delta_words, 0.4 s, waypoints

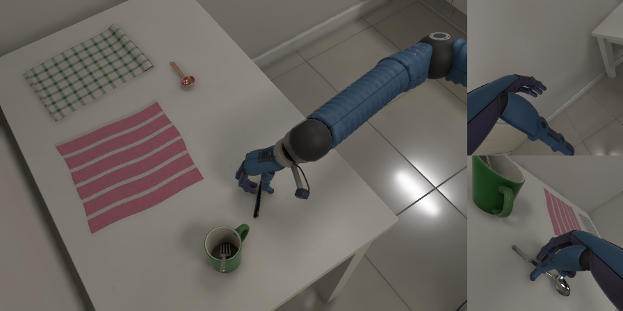R 26 971 493, 2 100 0, -98 2 18, 25, tips 15 21 144, 23 62 142, 6 62 143, -9 32 70. L 395 692 -95, 0 100 0, 84 0 55, 116, tips 15 27 139, 23 -111 142, 6 -111 142, -10 -112 137. Camera 994, -4 85 52, 100 5 0

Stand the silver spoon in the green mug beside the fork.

R down 13 open 1t500499500i500500500m500500500r500500500 L right 0 tipaway 0
